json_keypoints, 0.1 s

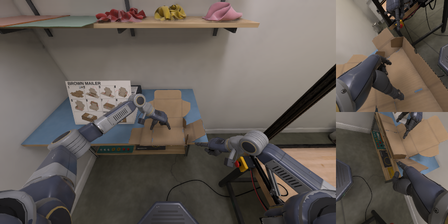R 361 -234 867, -12 -11 -99, 73 67 -16, 0, tips 26 83 88, 27 145 96, 5 40 64, -10 38 59, -21 37 54. L 531 41 880, 0 3 -100, -5 100 3, 68, tips 16 12 123, 17 -100 126, 6 -44 74, -10 -40 66, -21 -39 60. Base. Head 0 45. Camera 115 -2 1439, 70 0 -71, 0 -100 0
{"right": {"points": [375.2, -219.9, 985.4, 353.8, -240.3, 868.6, 368.3, -227.0, 865.3], "thumb": [26.5, 83.3, 87.6], "index": [26.7, 144.8, 95.6], "middle": [5.5, 40.3, 63.9], "ring": [-9.7, 37.9, 59.0], "little": [-21.0, 37.5, 54.2]}, "left": {"points": [530.9, 37.8, 999.6, 528.6, 85.1, 880.8, 532.9, -3.0, 878.5], "thumb": [16.3, 11.6, 123.2], "index": [16.5, -99.7, 125.7], "middle": [6.4, -43.6, 74.4], "ring": [-10.0, -40.4, 66.1], "little": [-20.9, -39.0, 59.8]}, "base": [0.0, 0.0, 0.000], "head": [-0.002, 0.786]}

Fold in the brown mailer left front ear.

{"right": {"points": [385.0, -205.5, 1007.6, 363.1, -229.3, 891.6, 376.2, -214.7, 887.9], "thumb": [26.5, 83.6, 86.7], "index": [27.0, 144.9, 95.1], "middle": [5.3, 40.8, 64.2], "ring": [-9.9, 38.4, 59.1], "little": [-20.7, 37.4, 54.4]}, "left": {"points": [512.7, 61.5, 1013.0, 500.3, 115.9, 897.4, 516.2, 26.5, 889.5], "thumb": [15.3, 12.4, 122.7], "index": [15.1, -104.5, 124.2], "middle": [6.4, -42.9, 74.5], "ring": [-10.0, -40.4, 65.4], "little": [-21.4, -39.1, 59.9]}, "base": [-0.2, 0.0, 0.000], "head": [-0.004, 0.786]}
